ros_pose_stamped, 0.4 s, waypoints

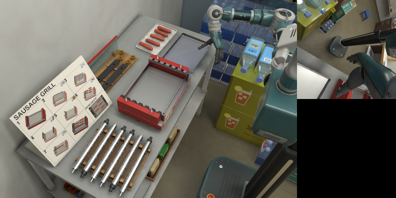R 402 -341 134, 37 33 -87, -92 24 -30, 96, tips 15 -12 123, 21 106 124, 4 106 125, -13 107 122, -28 104 102. Base. Camera 230 809 1196, 25 -56 -79, -91 -42 1
pose: {position: {x: 0.4020, y: -0.3412, z: 0.1344}, orientation: {x: -0.614, y: 0.747, z: 0.010, w: 0.253}}
gripper: {position: 0.0960}
thumb: {thumb_x: 0.0150, thumb_y: -0.0121, thumb_z: 0.1231}
index: {index_x: 0.0211, index_y: 0.1057, index_z: 0.1242}
middle: {middle_x: 0.0040, middle_y: 0.1064, middle_z: 0.1253}
ring: {ring_x: -0.0125, ring_y: 0.1067, ring_z: 0.1216}
little: {little_x: -0.0281, little_y: 0.1044, little_z: 0.1022}
base: {forward: 0.0000, left: 0.0000, turn_left: 0.000}

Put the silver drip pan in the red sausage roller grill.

pose: {position: {x: 0.3772, y: -0.4258, z: 0.1374}, orientation: {x: -0.694, y: 0.713, z: -0.066, w: 0.069}}
thumb: {thumb_x: 0.0149, thumb_y: -0.0120, thumb_z: 0.1231}
index: {index_x: 0.0211, index_y: 0.1056, index_z: 0.1242}
middle: {middle_x: 0.0039, middle_y: 0.1063, middle_z: 0.1253}
ring: {ring_x: -0.0126, ring_y: 0.1067, ring_z: 0.1216}
little: {little_x: -0.0282, little_y: 0.1043, little_z: 0.1022}
